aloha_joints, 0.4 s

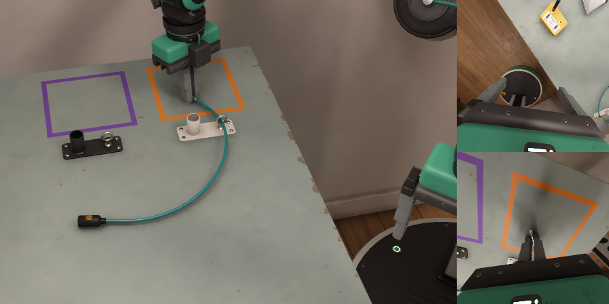R joints 34 132 -67 125 116 -51 -83, 237 -589 13, 3 10 -99, -95 30 0, 6. L joints 92 3 -65 92 93 -115 90, 494 -83 199, 0 0 -100, 0 -100 0, 110. Torso joints 467. Camera 1044 -75 812, -63 -34 -70, -50 86 4
[1.605, 0.054, -1.129, 1.600, 1.622, -2.012, 1.565, 1.00, 0.589, 2.309, -1.176, 2.186, 2.025, -0.890, -1.446, 0.05, 0.467]

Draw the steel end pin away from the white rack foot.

[1.606, 0.054, -1.129, 1.600, 1.623, -2.012, 1.565, 1.00, 0.593, 2.310, -1.180, 2.188, 2.022, -0.885, -1.449, 0.31, 0.467]
